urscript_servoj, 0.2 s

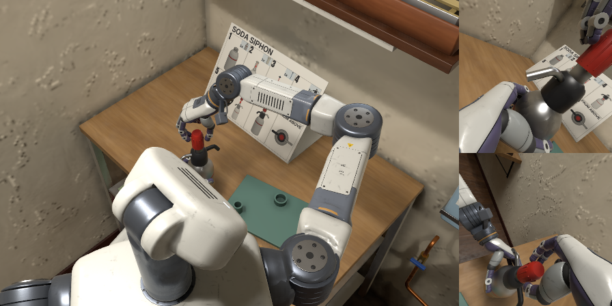R joints 90 37 -96 84 109 -53 -33, 604 -98 261, 0 -3 -100, 30 95 -2, 37, tips 15 21 124, 24 72 125, 6 73 126, -10 40 66, -21 40 59. L joints 22 7 -45 75 -4 -9 105, 606 -105 105, 25 -93 -26, -97 -26 -1, 71, tips 15 -4 125, 21 -90 126, 4 -90 125, -12 -92 122, -27 -91 108. Torso joints 809. Base. Camera -269 -41 1240, 63 -10 -77, -17 -99 -1
servoj([1.5752, 0.6459, -1.6672, 1.4601, 1.8980, -0.9269, -0.5691]) # right
rq_move(158) # right
set_thumb([0.015, 0.021, 0.124]) # right
set_index([0.024, 0.072, 0.125]) # right
set_middle([0.006, 0.073, 0.126]) # right
set_ring([-0.010, 0.040, 0.066]) # right
set_little([-0.021, 0.040, 0.059]) # right
servoj([0.3795, 0.1291, -0.7906, 1.3173, -0.0733, -0.1591, 1.8384]) # left
rq_move(66) # left
set_thumb([0.015, -0.004, 0.125]) # left
set_index([0.021, -0.090, 0.126]) # left
set_middle([0.004, -0.090, 0.125]) # left
set_ring([-0.012, -0.092, 0.122]) # left
set_little([-0.027, -0.091, 0.108]) # left
set_torso([0.809])
set_base([0.000, 0.000, 0.0000])

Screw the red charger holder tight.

servoj([1.5014, 0.5522, -1.5443, 1.2560, 2.0487, -1.1976, -1.0516]) # right
rq_move(159) # right
servoj([0.3802, 0.1297, -0.7922, 1.3182, -0.0704, -0.1611, 1.8405]) # left
rq_move(107) # left
set_thumb([0.016, -0.032, 0.123]) # left
set_index([0.020, -0.076, 0.126]) # left
set_middle([0.004, -0.085, 0.125]) # left
set_ring([-0.012, -0.088, 0.122]) # left
